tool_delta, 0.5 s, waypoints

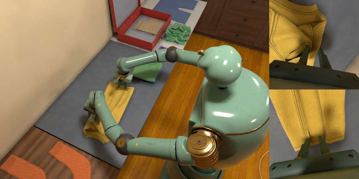R -68 1052 881, -8 100 2, -95 -8 32, 29. L -233 1041 642, -26 96 9, -91 -28 32, 30. Base. Camera 1862, 1 78 63, 100 -1 0

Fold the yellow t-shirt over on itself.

R506508483491502500503 L510512487492498500504 B500500500
